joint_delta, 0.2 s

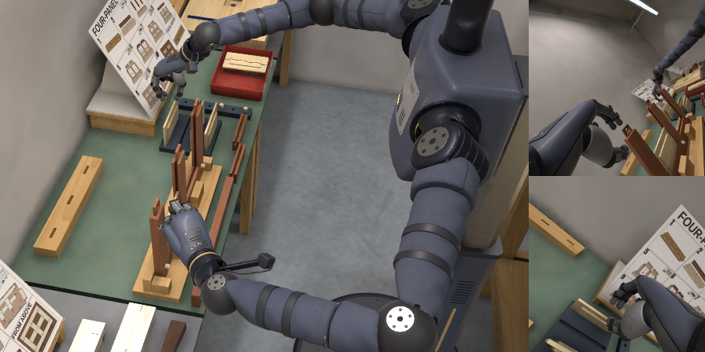R joints 59 44 -69 71 48 -52 37, 679 -321 963, -1 -1 -100, 100 -6 -1, 21, tips 15 29 124, 24 65 125, 6 64 125, -10 40 66, -21 39 60. L joints 44 74 -63 97 -4 35 73, 537 258 1113, 39 -60 -70, -38 58 -72, 35, tips 15 -22 125, 24 -72 126, 6 -72 125, -9 -40 66, -21 -39 60. Torso joints 830. Camera 353 1106 2125, 3 -71 -71, -99 -9 5

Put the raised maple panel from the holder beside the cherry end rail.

R481488501480479526517501i500500500r500500500l500500500 L500500500500501500499500t500500500i500501500m500501500r500500500l500500500
